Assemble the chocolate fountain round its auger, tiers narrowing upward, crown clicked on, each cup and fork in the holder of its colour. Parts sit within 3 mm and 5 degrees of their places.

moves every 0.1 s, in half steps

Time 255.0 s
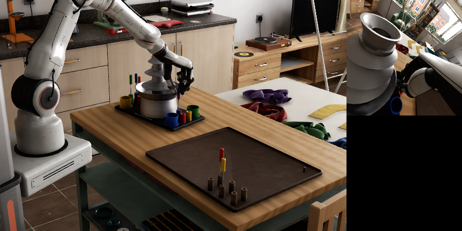C521 R507666751505600503589494545009t521549676i534579678m509581678r486558587l470557579e423551659

Rt500499500i500501500m500501500
Ri500501500m500501500
Rt500497500
Ri500501500m500501500
Rt500497500i500501500
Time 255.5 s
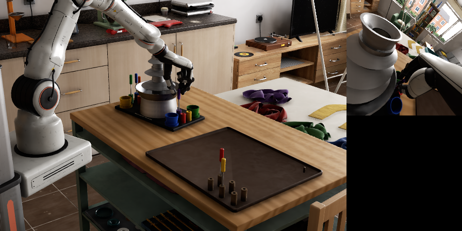C521 R507666751505600503589494545014t520546676i534581678m509582678r486558587l470557579e423551659

Rt500498500m500501500
Ri500501500
Rm500501500
Ri500501500
Ri500501500m500501500
hold
Ri500501500m500501500
hold
Ri500501500m500501500
hold
R500494497i500501500m500501500
R500470497
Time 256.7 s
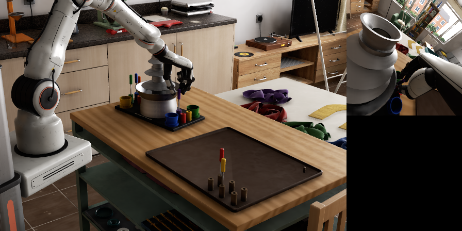C521 R507666751505600503589494545018t520545676i534583678m509585678r486558587l470557579e423551659

R501442493i500501500m500501500
R505428472
R510430443i500501500m500501500
R515454418
R519476402499502501500i500501500m500501500
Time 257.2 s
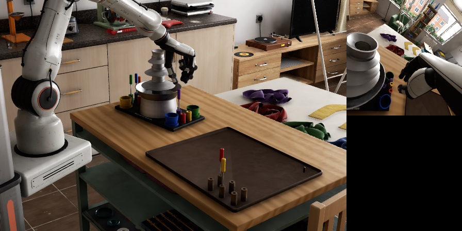C521 R509651743506600503589493545019t520545676i534585678m509586678r486558587l470557579e417545648

R520494398
R522500393500502500500i500501500m500501500
R520502392500502500500
R520502395i500501500m500501500
R520502395497504500500
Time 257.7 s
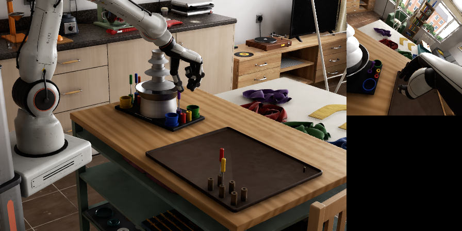C521 R515650712506600504590493543020t520545676i534586678m509587678r486558587l470557579e412540634

R519502396i500501500m500501500
R520502395
R522502396500502500500i500501500m500501500
R520502395
R520502395499502499500i500501500m500501500
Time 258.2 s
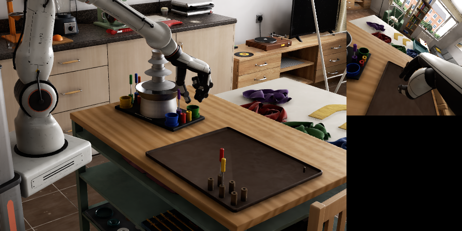C521 R521651684506600504591493541021t520545676i534587678m509588678r486558587l470557579e407538626

R519502396497504500500
R519504396i500501500m500501500
R522502396
R522502396499502499500i500501500
R520504395
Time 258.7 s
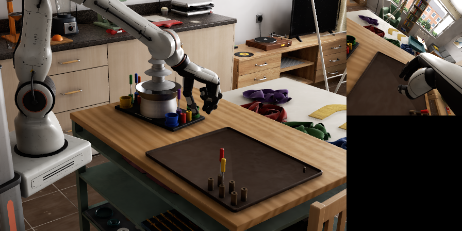C521 R527652655506600504592493539023t520545676i534588678m509589678r486558587l470557579e406538622

R519504396i500501500
R520504395497502500500
R519504396
R520504398499502499500i499500500
R520504398
